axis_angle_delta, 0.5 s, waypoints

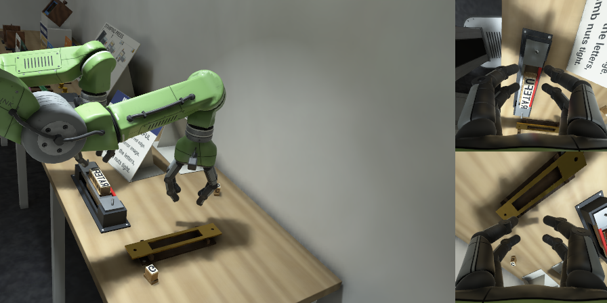R 457 -247 111, 0 1 -100, -70 71 0, 39, tips 18 -28 147, 18 28 147, -18 28 146, -18 -28 147. L 359 30 98, 0 0 -100, 100 -2 0, 39, tips 18 28 146, 18 -28 147, -18 -28 147, -18 28 147. Base. Camera -80 -794 600, 69 59 -43, 70 -69 18

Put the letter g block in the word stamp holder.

right position: 0.0 0.0 0.0; thumb: 0.0 0.0 0.0; index: 0.0 0.0 0.0; middle: 0.0 0.0 0.0; ring: 0.0 0.0 0.0
left position: 0.0 0.0 3.2; rotation: 0.02 0.04 1.00 14.7; gripper: 4.0; thumb: 0.0 0.0 0.0; index: 0.0 0.0 0.0; middle: 0.0 -0.1 0.0; ring: 0.0 0.1 0.0
base: 0.0 0.0 0.0
